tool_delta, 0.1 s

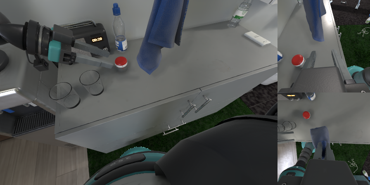R 83 -22 383, 0 100 5, 96 -1 28, 7. L -99 233 270, 77 58 27, 33 0 -94, 42. Camera 1299, 0 84 53, 100 0 0

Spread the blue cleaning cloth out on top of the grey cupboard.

R500500500500500500498
